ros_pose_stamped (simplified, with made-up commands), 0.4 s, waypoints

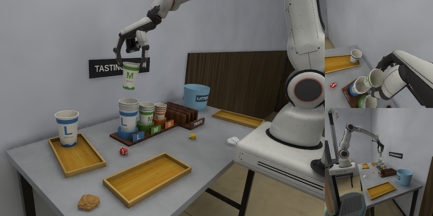R 680 185 1145, 0 1 -100, 90 44 1, 69, tips 21 20 177, 34 109 178, 9 110 178, -14 58 87, -30 57 78. Base. Camera -41 828 1271, 61 -73 -31, -75 -65 7
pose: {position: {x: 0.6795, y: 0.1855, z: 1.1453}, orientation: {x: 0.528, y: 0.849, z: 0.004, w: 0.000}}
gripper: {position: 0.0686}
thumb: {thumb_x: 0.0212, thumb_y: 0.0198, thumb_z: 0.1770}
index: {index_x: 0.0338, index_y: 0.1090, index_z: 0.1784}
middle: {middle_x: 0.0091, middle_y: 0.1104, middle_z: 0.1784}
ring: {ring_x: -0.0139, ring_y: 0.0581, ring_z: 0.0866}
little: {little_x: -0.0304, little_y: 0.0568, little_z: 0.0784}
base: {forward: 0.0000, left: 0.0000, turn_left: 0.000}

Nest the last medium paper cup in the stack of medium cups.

pose: {position: {x: 0.6766, y: 0.0955, z: 1.1355}, orientation: {x: 0.565, y: 0.825, z: 0.000, w: -0.002}}
gripper: {position: 0.0526}
thumb: {thumb_x: 0.0217, thumb_y: 0.0237, thumb_z: 0.1764}
index: {index_x: 0.0338, index_y: 0.1068, index_z: 0.1778}
middle: {middle_x: 0.0091, middle_y: 0.1079, middle_z: 0.1777}
ring: {ring_x: -0.0140, ring_y: 0.0581, ring_z: 0.0863}
little: {little_x: -0.0299, little_y: 0.0568, little_z: 0.0784}
base: {forward: 0.0001, left: 0.0002, turn_left: 0.000}
